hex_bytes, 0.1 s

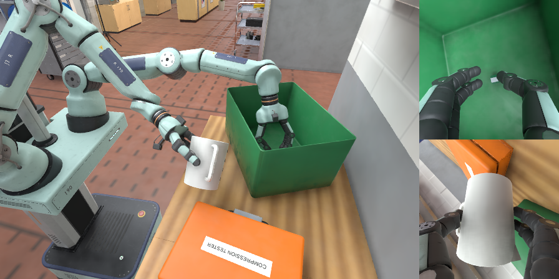R -24 455 461, 69 31 -65, 33 66 67, 98, tips 0 -63 177, 15 57 178, -15 59 178. L 253 566 635, 21 92 -35, -98 20 -5, 31, tips 0 27 177, 15 -26 178, -15 -26 178. Camera 627, -1 63 77, 100 1 0

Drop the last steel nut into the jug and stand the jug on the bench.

8008008008008008007388008008008008008008008008007ED8248387DF802857CC9800800800800800800800800800
